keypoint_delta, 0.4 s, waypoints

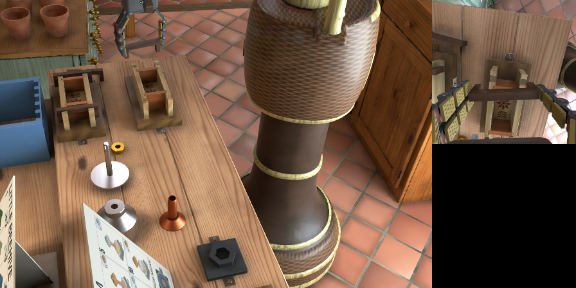R -177 791 1308, 0 100 0, 90 0 43, 107. Base. Camera 941, 3 66 75, 100 -5 0

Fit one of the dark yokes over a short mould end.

R507528505505502523499500477 B500500500
